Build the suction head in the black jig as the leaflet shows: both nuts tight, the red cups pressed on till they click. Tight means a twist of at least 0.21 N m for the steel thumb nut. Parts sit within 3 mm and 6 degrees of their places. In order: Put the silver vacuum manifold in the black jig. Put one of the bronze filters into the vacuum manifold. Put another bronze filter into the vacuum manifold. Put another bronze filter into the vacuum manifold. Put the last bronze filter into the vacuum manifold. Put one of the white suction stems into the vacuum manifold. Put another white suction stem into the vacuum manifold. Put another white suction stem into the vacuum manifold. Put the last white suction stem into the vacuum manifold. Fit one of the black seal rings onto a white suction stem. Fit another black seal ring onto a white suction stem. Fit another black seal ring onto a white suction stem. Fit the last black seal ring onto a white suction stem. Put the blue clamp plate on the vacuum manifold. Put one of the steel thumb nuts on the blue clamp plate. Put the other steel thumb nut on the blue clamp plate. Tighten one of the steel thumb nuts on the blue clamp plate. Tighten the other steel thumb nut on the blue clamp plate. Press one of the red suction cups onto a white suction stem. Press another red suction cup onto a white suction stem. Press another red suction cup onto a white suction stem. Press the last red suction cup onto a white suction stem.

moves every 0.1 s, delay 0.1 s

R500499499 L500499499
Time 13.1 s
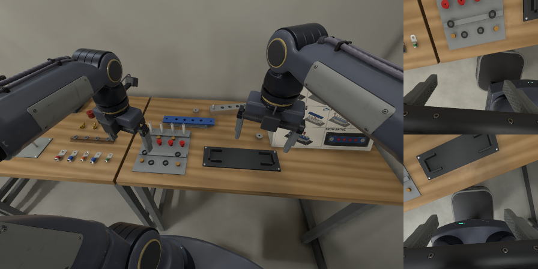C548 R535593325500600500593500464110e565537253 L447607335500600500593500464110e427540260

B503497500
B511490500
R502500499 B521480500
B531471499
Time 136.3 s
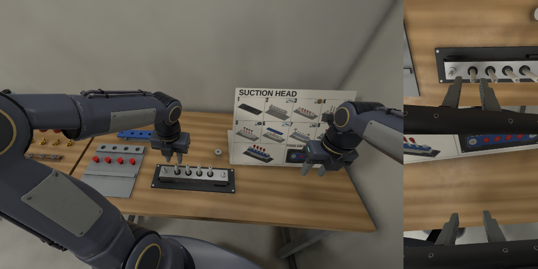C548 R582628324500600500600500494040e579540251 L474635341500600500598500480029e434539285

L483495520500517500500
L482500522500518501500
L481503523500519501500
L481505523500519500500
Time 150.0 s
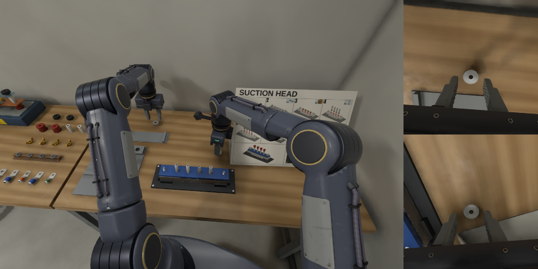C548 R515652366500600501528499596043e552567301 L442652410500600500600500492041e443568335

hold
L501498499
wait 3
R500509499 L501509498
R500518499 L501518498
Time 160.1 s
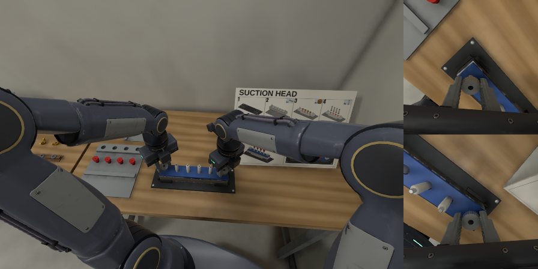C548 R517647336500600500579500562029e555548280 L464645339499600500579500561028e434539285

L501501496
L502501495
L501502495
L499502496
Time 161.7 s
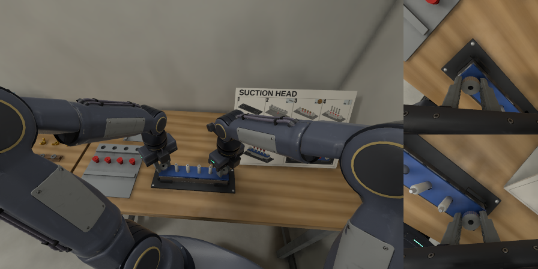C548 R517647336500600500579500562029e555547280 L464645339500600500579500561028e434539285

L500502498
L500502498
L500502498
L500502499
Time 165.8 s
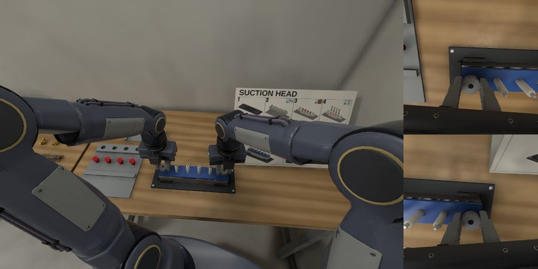C548 R517647336499600500600501501029e550546278 L464646340501600500598499479028e434539285

R500499498500541500500 L500499499501558500500
R500499498500542500500 L500499498501558500500
R499500498500541500500 L500499498501556500500
R499500498500541500500 L500499499501556500500
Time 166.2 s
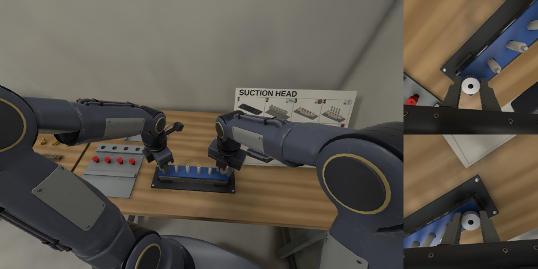C548 R517647336500600500587500451029e545545276 L464646340501600500559499419028e434539285

R499500499500542501500 L500499499501557500500
R499499499500542501500 L500499499501558500500
R499499499500542501500 L501499499501558500500
R499499499500541500500 L501499499501557499500
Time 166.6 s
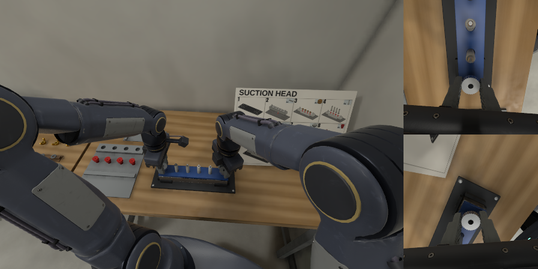C548 R518647336500600500538500408029e539545274 L464646339501600499474499404028e434539286

R499499499500542500500 L501499499502558499500
R499499499500541501500 L501499499502556499500
R499499499500542501500 L501499499502557499500
R499499500500542500500 L501499499501558499500
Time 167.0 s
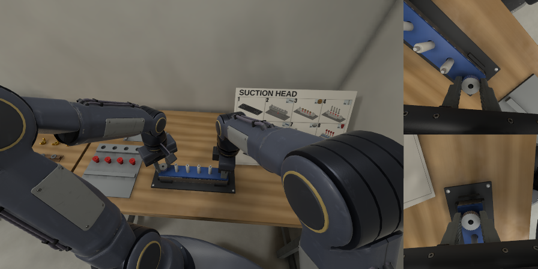C548 R518647336500600500480500402029e533545272 L463646340501600499412500452028e434539286

R499499500500542500500 L501499499501558499500
R499499500500535500515 L501499499501548499514
R499499499501519500510 L501499499501526499511
L501499499501508499500
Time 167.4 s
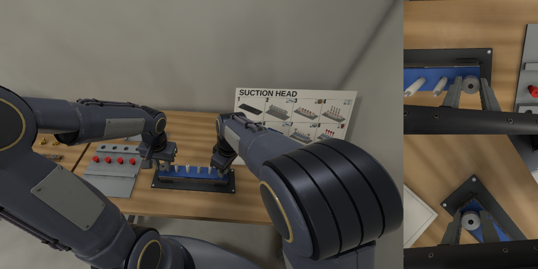C548 R518647336500600500433500425029e527546270 L463646340501600499403501522028e434539286

hold
L501499499
R501499499500500500500
R501499499500490500500 L501499499500489500500
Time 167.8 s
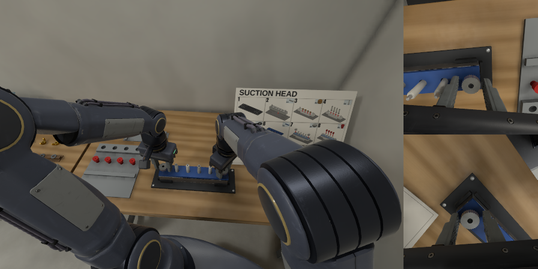C548 R517647336500600501433501426039e526546270 L464646340501600500403501525039e434539285

R501499499500468500500 L500499499499468500500
R501499499500450500500 L500499499499450500500
R501500499500443500500 L501499499500443500500
R501499499500442500500 L501499499500442500500
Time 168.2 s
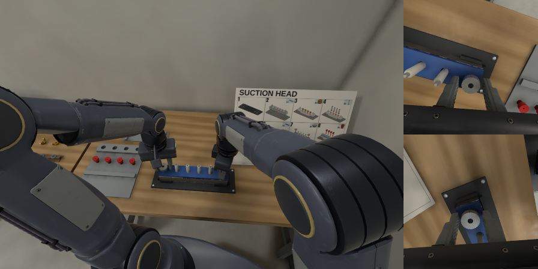C548 R517647336500600500475500403039e530546271 L464646340501600500403501476039e434539286

R501499499500442500500 L500499499499442500500
R500499499500443500500 L500500499499442500500
R500500499500443500500 L501500499499443501500
R501499499500443500500 L501499499499443501500
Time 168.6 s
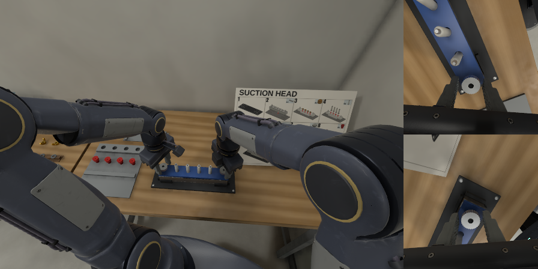C548 R517647336500600500554500416039e539545274 L464646340502600500451501413039e434539285

R501499499500442500500 L500499499499441500500
R500499498500443500500 L500499498500443500500
R500500498500442500500 L500499498500443500500
R501500499500442500500 L501499499499442500500
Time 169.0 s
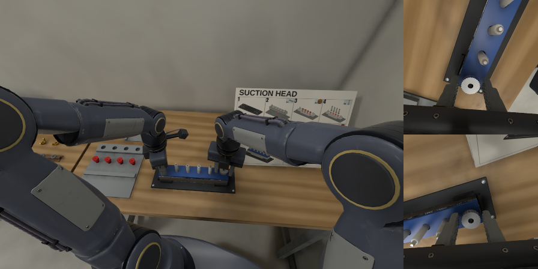C548 R517647336500600500599500483039e548546277 L464646339501600500531500405039e434539285

R501499499500443500500 L501499499499442500500
R501499499501442500500 L501499499499442500500
R500499498501442500500 L500499499499442500500
R500500499500443500500 L500500499499442500500
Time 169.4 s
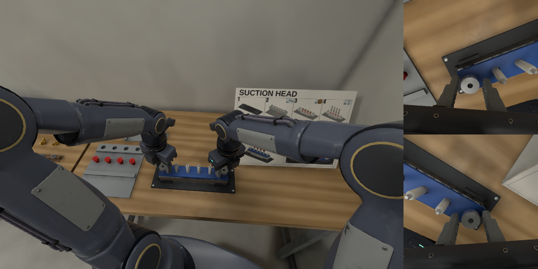C548 R517647336500600501580500560039e555547280 L464646339501600500591499458039e434539285

R500500499500442500500 L501500499500441500500
R501500499500442500500 L501499499500442500500
R501499498500442500500 L500499499499442500500
R500499498500443500500 L500499499499443500500
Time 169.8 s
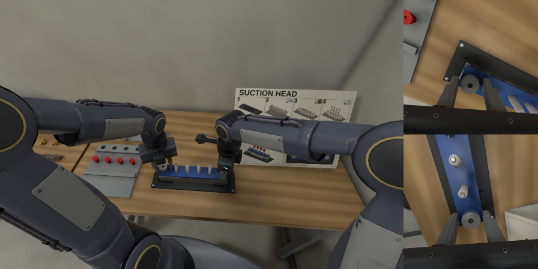C548 R517647336499600500510500600039e562550283 L464646340501600500592499538039e434539285

R500499499501443500500 L501499499499443500500
R500500499501442500500 L501499498499442500500
R501500499500443500500 L500499499500442500500
R501500499500442500500 L500499499500441500500
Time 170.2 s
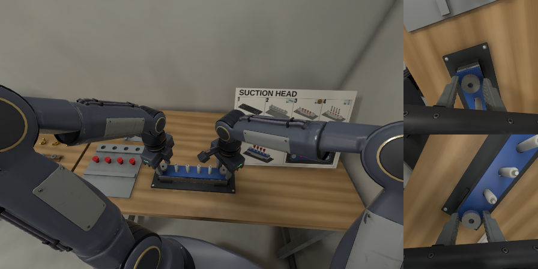C548 R517647336500600500434499575039e568554286 L464646340501600499535500594039e434539285

R501499499501442500500 L500499499499442500500
R500499499501442500500 L500500498499442500500
R500500498500442500500 L501500499499442500500
R500500499500454500500 L501499499500454500500
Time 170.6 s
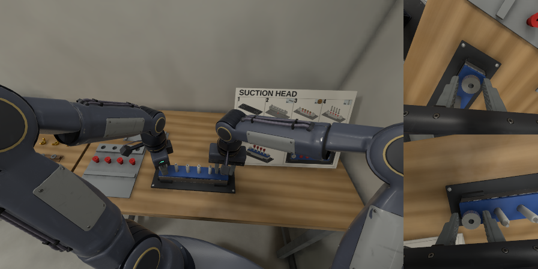C548 R517647336500600500400499502039e574558290 L464646339501600500454501589039e435539285

R501499499501475500500 L500499499500475501500
R500499499
L500499499500499500500
R500500499500501500479 L501499499500500500479
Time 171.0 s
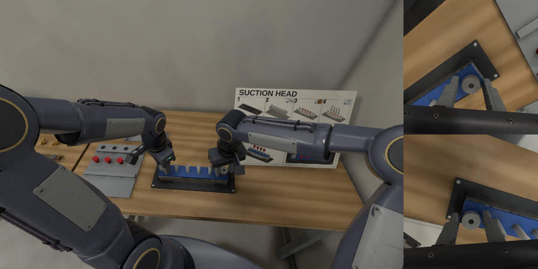C548 R517647336499600501405500469039e577561291 L463646339501600500428501570039e435539285

hold
R500499499500500500500
hold
hold
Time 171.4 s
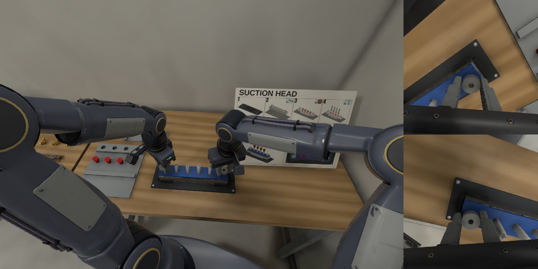C548 R517647336500600500405500470029e577561291 L464646340501600500428501569029e435539285

hold
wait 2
R500499499500523500500 L501499498500523499500
R500499499500546500500 L501499498501546499500
R500499499500556500500 L501499498501557500500
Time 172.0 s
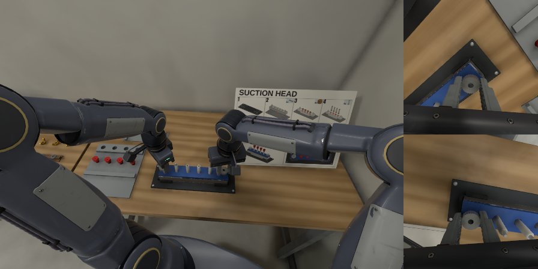C548 R517647336500600500401500490029e576560291 L464646340501600500443501582028e435539285

R501499499500558500500 L501499499501559500500
R501499499500559500500 L500499499501559500500
R501499499500557500500 L500499499501558500500
R501499499500557501500 L500499499501557500500
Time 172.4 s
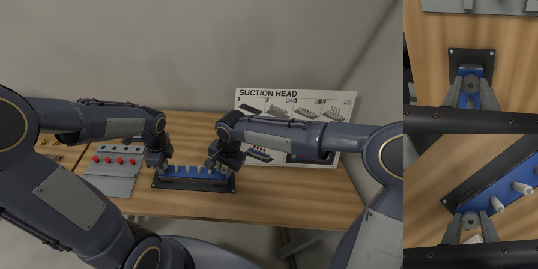C548 R517647336500600501425499566029e570555288 L464646340501600500522500598028e435539285

R501499498500558501500 L500499499501558500500
R501499498500557500500 L501499499501558500500
R502499498499558500500 L501499499501559499500
R502499498499558500500 L501499499501558499500
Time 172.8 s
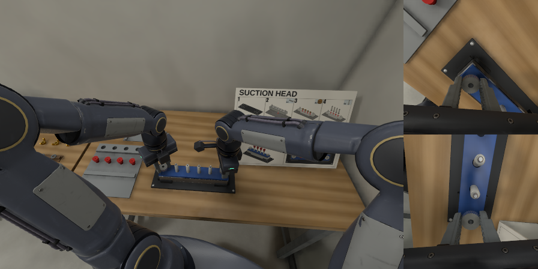C548 R517647336500600501497499600029e564551284 L464646339501600499587500550028e435539286

R502499498499558500500 L501499499502557499500
R501499498500559500500 L501499499502559499500
R501499498499558500500 L501499499501558499500
R501499498499558500500 L501499499501558500500
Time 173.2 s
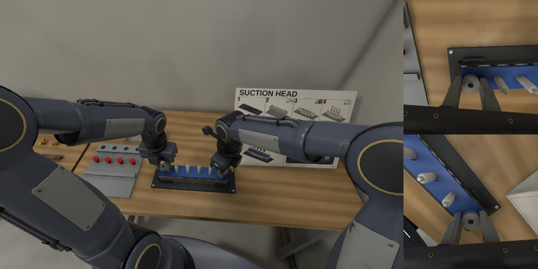C548 R517647336500600501572500570029e558548281 L464646339501600500595499470028e434539285

R501499498499557500500 L501499499501557499500
R501499498500558500500 L501499499501558499500
R500499498500558500500 L501499499501559500500
R500499498500558501500 L501499499501559500500
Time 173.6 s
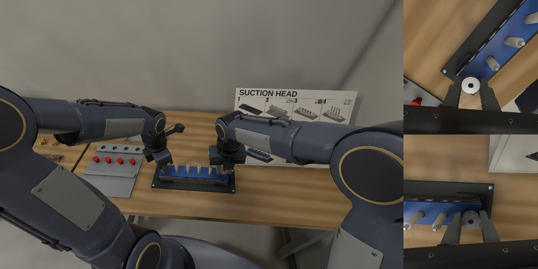C548 R518647336500600501600500495029e551546278 L464646339501600500543499410028e434539285

R500499498500557501500 L501499499501558499500
R500499498500557501500 L501499499501557499500
R500499498500557501500 L501499499501557499500
R500499498500557501500 L501499499501557500500
